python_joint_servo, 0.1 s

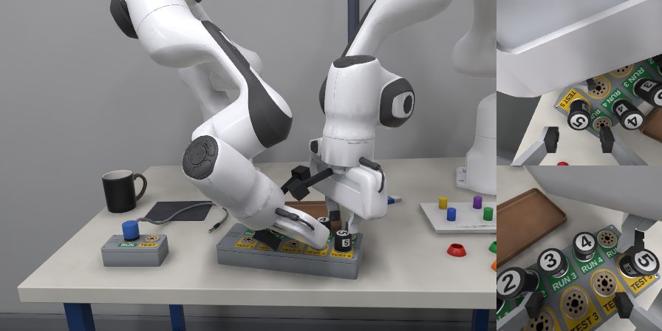R joints -20 44 40 114 10 58 48, 513 -106 65, -57 42 -71, 60 80 -1, 80. L joints 36 27 3 120 0 28 -19, 522 -20 100, 5 -7 -100, -84 -55 0, 46. Camera 1305 0 444, -93 -22 -29, -21 97 -7
right.servo_j([-0.347, 0.773, 0.699, 1.987, 0.180, 1.021, 0.834])
right.gripper.move(0.080)
left.servo_j([0.634, 0.473, 0.051, 2.101, 0.009, 0.485, -0.324])
left.gripper.move(0.046)

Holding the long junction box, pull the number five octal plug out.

right.servo_j([-0.350, 0.771, 0.699, 1.990, 0.181, 1.019, 0.833])
left.servo_j([0.633, 0.475, 0.051, 2.101, 0.008, 0.483, -0.326])
